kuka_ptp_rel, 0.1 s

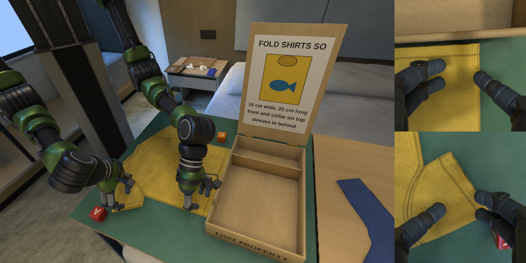R joints -22 33 57 37 -105 70, 570 39 42, 1 -1 -100, 72 -69 1, 32, tips 0 -25 145, 12 24 146, -12 24 146. L joints 7 30 63 31 -72 111, 697 255 52, 6 12 -99, 56 -83 -7, 31, tips 0 24 145, 12 -24 146, -12 -24 146. Torso joints 662. Base. Camera 996 148 607, -69 28 -66, 43 90 -7

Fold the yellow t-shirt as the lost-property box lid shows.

R: PTP_REL {A1 0.23, A2 -0.46, A3 0.79, A4 0.47, A5 -0.10, A6 0.18}
R: GRIP(26.6)
R: SET_thumb({thumb_x 0.0, thumb_y 5.2, thumb_z -1.0})
R: SET_index({index_x 0.0, index_y -4.0, index_z -1.1})
R: SET_middle({middle_x 0.0, middle_y -4.0, middle_z -1.1})
L: PTP_REL {A1 0.42, A2 0.62, A3 -1.40, A4 1.00, A5 0.80, A6 1.44}
L: GRIP(32.3)
